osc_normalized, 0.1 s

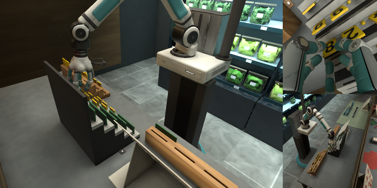R 618 -162 177, 12 0 -99, 99 2 12, 36, tips 0 -25 146, 25 -6 147, 16 21 147, -16 22 147, -24 -6 147. Base. Camera 925 573 627, -58 -61 -55, -74 68 3

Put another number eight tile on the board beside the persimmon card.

[-0.069, -0.018, 0.047, 0.000, 0.000, 0.000, 0.59, 0.000, 0.000, 0.000, 0.000, 0.000, 0.000, 0.000, 0.000, 0.000, 0.000, 0.000, 0.000, 0.000, 0.000, 0.000, 0.000, 0.000, 0.000]
